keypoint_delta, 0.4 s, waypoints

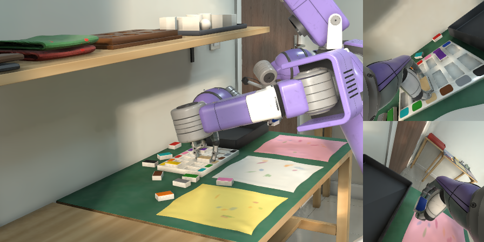R 333 474 1978, 0 100 0, 58 1 82, 42, tips 15 18 125, 24 75 125, 6 74 125, -10 43 56. L 58 513 1670, 0 100 0, 86 1 -51, 28, tips 15 -16 124, 15 -73 125, 6 -45 63, -10 -42 56. Base. Camera 544, -1 23 97, 100 3 0

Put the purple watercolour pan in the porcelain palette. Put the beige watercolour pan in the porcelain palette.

R500500500509499512492499488t501511498i500495499m500494498r500500500 L500500500504500497496500503t500504500i500496500m500500500r500501500
